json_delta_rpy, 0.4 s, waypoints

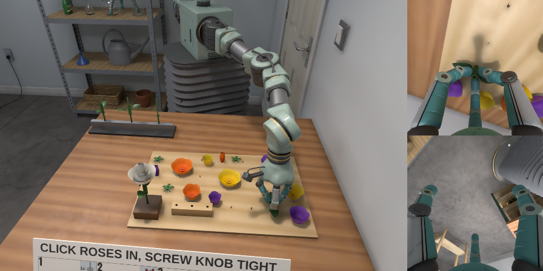R 348 -399 343, 0 0 -100, 0 100 0, 142, tips 0 -82 147, 71 41 147, -71 41 147. L 119 865 48, 0 10 -99, 50 -86 -9, 15, tips 0 15 147, 13 -8 147, -14 -8 147. Base. Camera 492 1307 672, -28 -76 -58, -94 34 0

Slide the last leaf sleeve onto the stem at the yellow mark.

{"right": {"position": {"x": -0.1, "y": 0.0, "z": 0.0}, "rotation": {"roll": 0.0, "pitch": -0.1, "yaw": 0.0}}, "left": {"position": {"x": -0.1, "y": 0.0, "z": 0.0}, "grip": 0.00, "thumb": {"thumb_x": 0.0, "thumb_y": -7.8, "thumb_z": 0.1}, "index": {"index_x": -7.3, "index_y": 4.4, "index_z": 0.2}, "middle": {"middle_x": 7.5, "middle_y": 4.5, "middle_z": 0.2}}}
